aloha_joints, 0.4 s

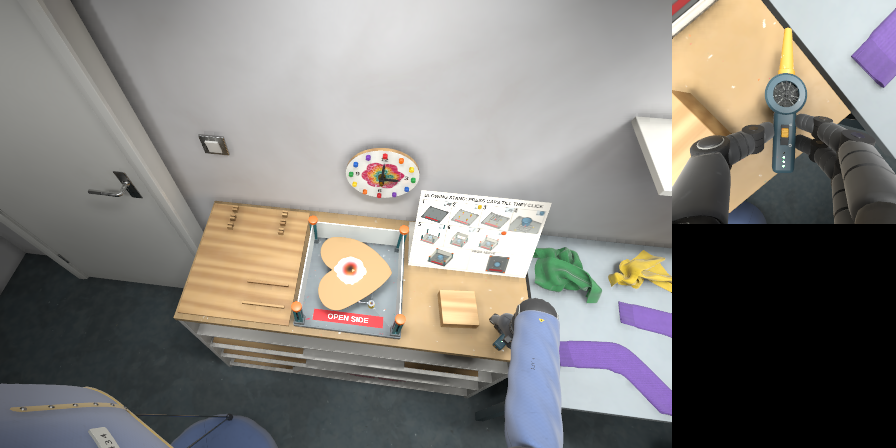R joints 84 50 -115 61 -50 2 -147, 923 -662 62, 23 -8 -97, -31 -95 0, 23, tips 0 -23 175, 15 23 177, -15 23 177. Torso joints 858. Base. Camera 334 -393 1312, 44 28 -85, 53 -85 0
[1.466, 0.879, -2.008, 1.066, -0.866, 0.035, -2.557, 0.15, 0.000, -0.023, 0.175, 0.015, 0.023, 0.177, -0.015, 0.023, 0.177, 0.858, 0.000, 0.000, 0.000]

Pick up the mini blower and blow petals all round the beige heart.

[1.571, 0.885, -2.015, 1.275, -1.047, 0.004, -2.547, 0.06, 0.000, 0.007, 0.161, 0.015, -0.002, 0.168, -0.015, -0.001, 0.167, 0.858, 0.000, 0.000, 0.000]
